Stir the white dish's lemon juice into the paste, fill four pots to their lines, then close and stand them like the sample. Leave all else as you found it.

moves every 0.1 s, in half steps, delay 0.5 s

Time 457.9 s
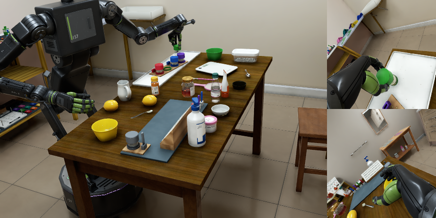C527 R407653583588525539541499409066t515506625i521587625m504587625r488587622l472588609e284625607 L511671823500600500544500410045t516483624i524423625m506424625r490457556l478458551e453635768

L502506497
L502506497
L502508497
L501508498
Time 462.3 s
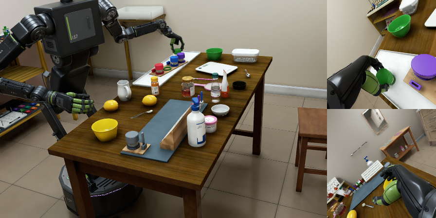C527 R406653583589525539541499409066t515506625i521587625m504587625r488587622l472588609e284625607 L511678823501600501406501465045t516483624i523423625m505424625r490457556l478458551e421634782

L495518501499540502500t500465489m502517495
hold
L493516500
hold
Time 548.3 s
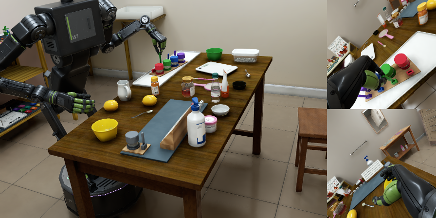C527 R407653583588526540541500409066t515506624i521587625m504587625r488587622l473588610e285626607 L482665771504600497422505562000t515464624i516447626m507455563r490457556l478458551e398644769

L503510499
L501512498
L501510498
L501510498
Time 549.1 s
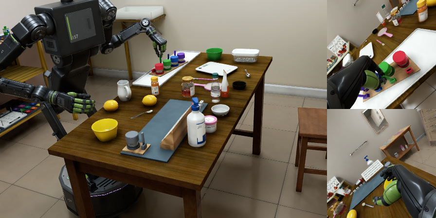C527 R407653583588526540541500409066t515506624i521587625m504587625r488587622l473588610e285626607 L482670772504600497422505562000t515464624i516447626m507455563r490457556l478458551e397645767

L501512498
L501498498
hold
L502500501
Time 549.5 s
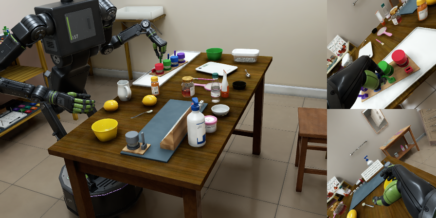C527 R407653583588526540541500409066t515506624i521587625m504587625r488587622l473588610e285626607 L482672772504600497422505562000t515464624i516447626m507455563r490457556l478458551e397646767

hold
hold
hold
Lt501488496i502512496
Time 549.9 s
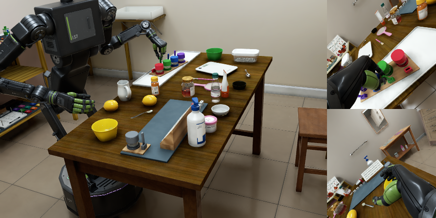C527 R407653583588526540541500409066t515506624i521587625m504587625r488587622l473588610e285626607 L482673771504600498422505562000t516464624i516447626m507455563r490457556l478458551e397646766

Lt501495499i501505499
Lt500501500i500499500
Lt500503500i500498499
Lt500505500i499496499
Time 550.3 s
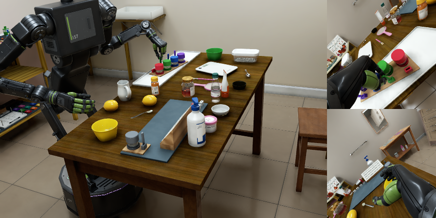C527 R407653583588526540541500409066t515506624i521587625m504587625r488587622l473588610e285626607 L482673772504600497422505562000t516464624i516447626m507455563r490457556l478458551e397646766

Lt500506500i499491499m500501504r500502503l501502502
Lt500504500i499492500r500503504l500501503
Lt500499500i499495500m500501508r500502506l501502505
Lt500498500i500499500m499500505
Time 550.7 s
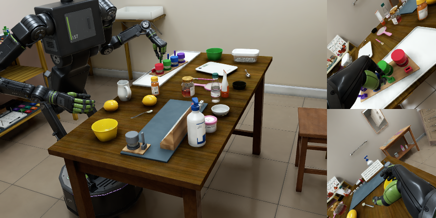C527 R407653583588526540541500409066t515506624i521587625m504587625r488587622l473588610e285626607 L482673772504600497422505562000t515465624i516446626m507455562r490457556l478458551e397646766

Lm499499504r500501503l500500502
Lm500500502r500500502l500500502
Lm500500502r500500502
Lm500500502r500500502l500500502
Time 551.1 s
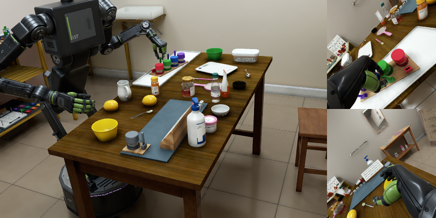C527 R407653583588526540541500409066t515506624i521587625m504587625r488587622l473588610e285626607 L482673772504600497422505562010t515471624i515437625m507456566r490460559l478460554e397646766

L501498498t500505500i500496500m500500502r500500502
L501490498m500500502
L501478498l501501501
L505464491t500501500i499499500
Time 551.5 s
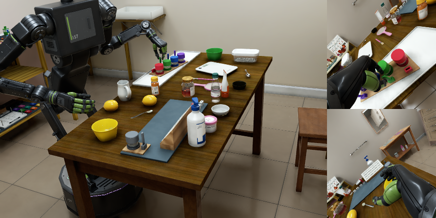C527 R407653583588526540541500409066t515506624i521587625m504587625r488587622l473588610e285626607 L482673772504600497422505562008t515469624i516437625m506456571r490460564l478460557e397646766

L508456482
L518452462500498500500
L528452440
L537456415499496502500
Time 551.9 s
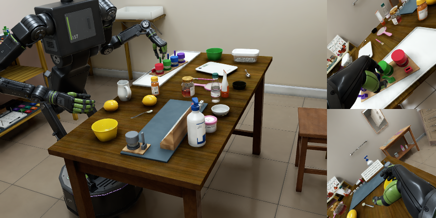C527 R407653583588526540541500409066t515506624i521587625m504587625r488587622l473588610e285626607 L482672772504600497422505562013t515473624i516433625m506456574r490460566l478460559e397646766

L545460399501496503500
L549464392502496501500e570514492
L548464389500496500500e579514488
L545468390500494500500e582510485
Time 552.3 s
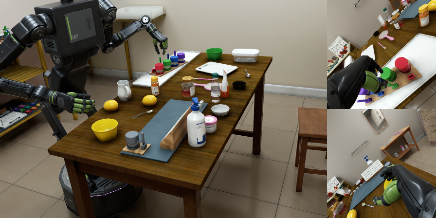C527 R407653583588526540541500409066t515506624i521587625m504587625r488587622l473588610e285626607 L485662766504600498421505561014t515474624i515433625m506456574r490460566l479461560e399645769

L544472389e586504483
L541478385500496500500e588502475
L539486381499494502500
L537492380
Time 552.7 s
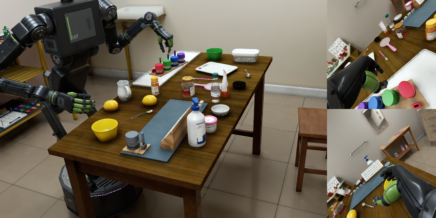C527 R407653583588526540541500409066t515506624i521587625m504587625r488587622l473588610e285626607 L494654744503600498419504559014t515474624i515433625m506456574r490460566l479461560e411647769

L534494381500496500500
L531496382500496500500
L530496381500496500500e573500422
L526496379500496500500
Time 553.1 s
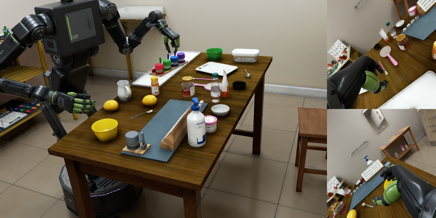C527 R407653583588526540541500409066t515506624i521587625m504587625r488587622l473588610e285626607 L502649724503600499418503557014t515474624i515433625m506456574r490460566l479461560e429648765

L523494377500496500500
L520494378500496500500
L516496377499496502500
L515496379497496501500
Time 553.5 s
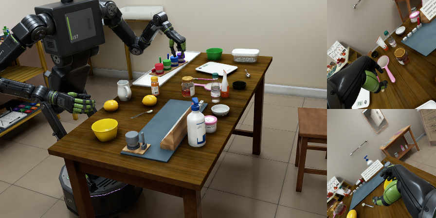C527 R407653583588526540541500409066t515506624i521587625m504587625r488587622l473588610e285626607 L511648695502600499415502553014t515474624i515433625m506456574r490460566l479461560e448647755

L515496379498496499500
L513500378500496500500
L510506379500496500500
L505514380498496499500
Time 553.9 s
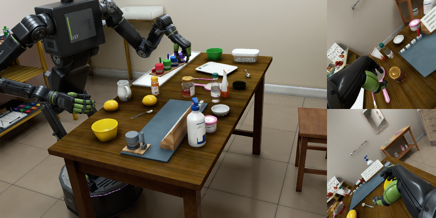C527 R407653583588526540541500409066t515506624i521587625m504587625r488587622l473588610e285626607 L516647669501600500413501550014t515474624i515433625m506456574r490460566l479461560e461646734

L500522380498496499500e503466419
L497526381500496500500e519450435
L500528384499494502500e524438435
L501532394497494501500e503446428
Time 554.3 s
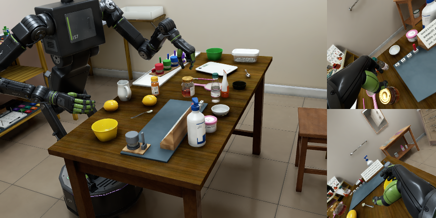C527 R407654583588526540541500409066t515506624i521587625m504587625r488587622l473588610e285626607 L519647642501600500412500547014t515474624i515433625m506456574r490460566l479461560e467642712

L500534401497496501500
L498538420
L496542447497498501500
L497538473
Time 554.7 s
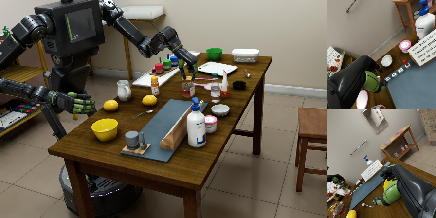C527 R407654582588526540541500409066t515506624i521587625m504587625r488587622l473588610e285626607 L520651616501600501410500544014t515474624i515433625m506456574r490460566l479461560e469633694

L498530492
L499518502
L500510504
hold
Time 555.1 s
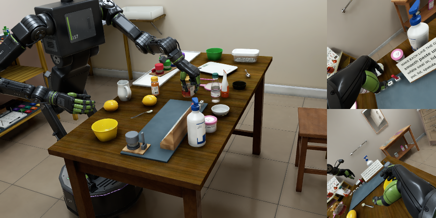C527 R407654582588526540541500409066t515506624i521587625m504587625r488587622l473588610e285626607 L520658596500600501409500542014t515474624i515433625m506456574r490460566l479461560e468622677

hold
hold
hold
hold
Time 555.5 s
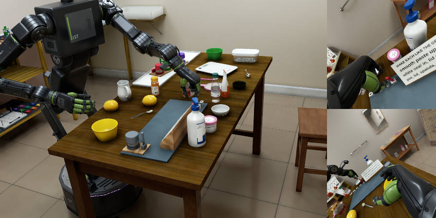C527 R407654583588526540541500409066t515506624i521587625m504587625r488587622l473588610e285626607 L520664593500600500409500541014t515474624i515433625m506456574r490460566l479461560e465621674

L499498506
L498498508
hold
hold
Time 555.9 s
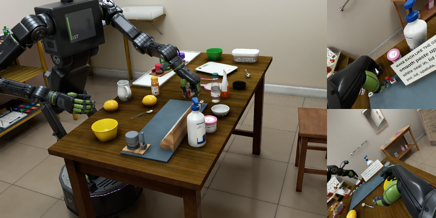C527 R407654582588526540541500409066t515506624i521587625m504587625r488587622l473588610e285626607 L520664593500600500409500541014t515474624i515433625m506456574r490460566l479461560e465621674

hold
hold
L499496502e491504492
L499496502e484508488
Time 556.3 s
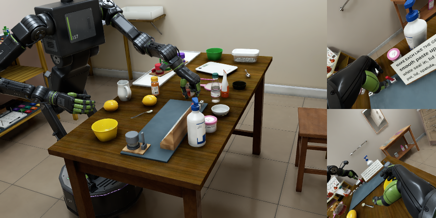C527 R407654582588526540541500409066t515506624i521587625m504587625r488587622l473588610e285626607 L520664594500600500409500541014t515474624i515433625m506456574r490460566l479461560e465622674

Le485506489
hold
hold
hold
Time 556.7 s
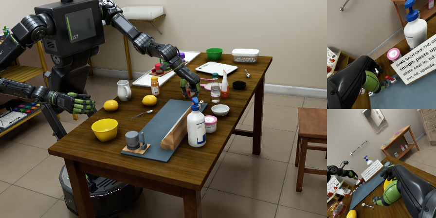C527 R407654582588526540541500409066t515506624i521587625m504587625r488587622l473588610e285626607 L520664594500600500409500541014t515474624i515433625m506456574r490460566l479461560e465622674

hold
hold
hold
L501504503t500497500i500502500
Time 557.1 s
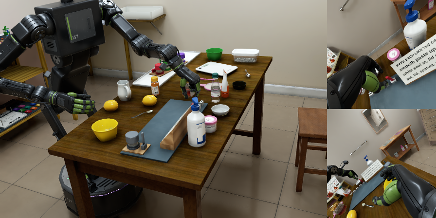C527 R407654582588526540541500409066t515506624i521587625m504587625r488587622l473588610e285626607 L520664594500600500409500541014t515474624i515433625m506456574r490460566l479461560e463623673

L502510504t500492499i501506499m500500498r500499498l500499498
L504518505t500497500i500502500m499500500r500499500l500499500e507496504
L504520505t500502500i500499500m500500501r500500501e509496505
L502522504m500500501l500501501e505496503
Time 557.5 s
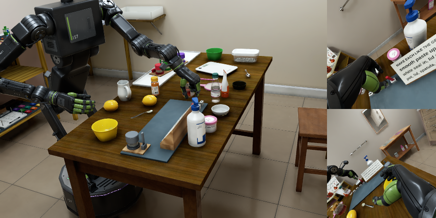C527 R407654582588526540541500409066t515506624i521587625m504587625r488587622l473588610e285626607 L520664594500600500409500541014t515474624i515433625m506456574r490460566l479461560e463623673

L499522502e503498499
L499516502e503498499
L501512503e503498499
L501506503e503496499
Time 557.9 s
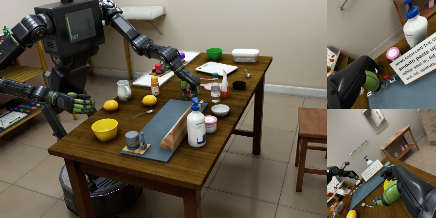C527 R407654582588526540541500409066t515506624i521587625m504587625r488587622l473588610e285626607 L520667594500600500409500541007t515468624i516437625m506456573r490459565l479460559e463623673

hold
hold
hold
Lt500495500i500503500
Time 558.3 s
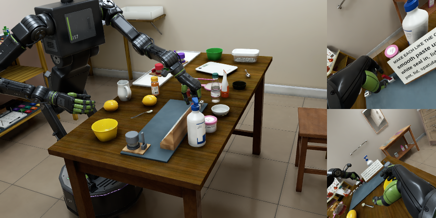C527 R407654582588526540541500409066t515506624i521587625m504587625r488587622l473588610e285626607 L520672594500600500409500541012t515472624i515434625m506456574r490460566l479461560e464622674

hold
Li500503500
Lt500496500i500503500
Li500503500
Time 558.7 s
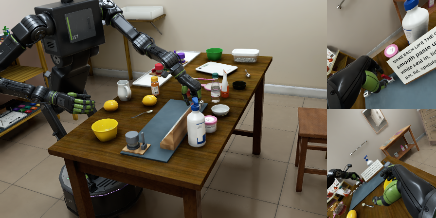C527 R407654582588526540541500409066t515506624i521587625m504587625r488587622l473588610e285626607 L521673594500600500409500541012t515472624i515434625m506456574r490460566l479461560e464622674

Lt500497500i500503500
Lt500497500i500504500
Lt500497500
Lt500496500i501504500
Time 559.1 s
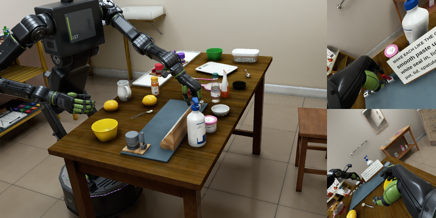C527 R407654582588526540541500409066t515506624i521587625m504587625r488587622l473588610e285626607 L520673594500600500409500541006t515468624i516437625m506456574r490460566l479461560e464622674

Lt500496500i501504500
Lt500497499i500504499r500500499
Lt501492496i501509496m500500497r500500497l500499498
Lt501487494i502513494l501500497
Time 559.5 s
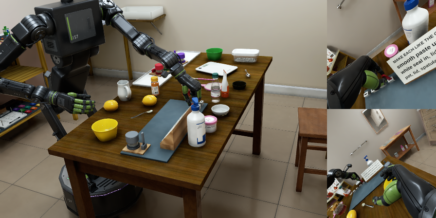C527 R407654582588526540541500409066t515506624i521587625m504587625r488587622l473588610e285626607 L521673594500600500409500541000t515464624i516441625m506456574r490460566l479461560e464622674

Lt501487495i502512495m500500497r500500497l501499497
Lm500500497r500500497l501499497
Lm500500497r500500497
Lm500500497r500500497l500500498
